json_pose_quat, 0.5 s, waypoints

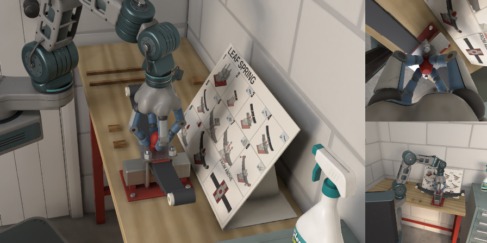R 276 -461 134, 0 0 -100, -40 -92 0, 27, tips 0 -23 155, 22 0 156, 0 24 156, -24 0 156. Base. Camera -389 -1307 913, 55 62 -56, 77 -64 5
{"arm": {"position": [0.276, -0.461, 0.134], "rotation": [0.000, -0.979, 0.202, -0.001], "gripper": 0.027, "thumb": [0.000, -0.023, 0.155], "index": [0.022, 0.000, 0.156], "middle": [0.000, 0.024, 0.156], "ring": [-0.024, 0.000, 0.156]}, "base": [0.000, 0.000, 0.000]}

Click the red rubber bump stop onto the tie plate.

{"arm": {"position": [0.276, -0.461, 0.121], "rotation": [-0.001, -0.979, 0.203, -0.001], "gripper": 0.012, "thumb": [0.000, 0.000, 0.142], "index": [-0.014, -0.001, 0.131], "middle": [-0.001, -0.015, 0.128], "ring": [0.015, -0.001, 0.128]}}
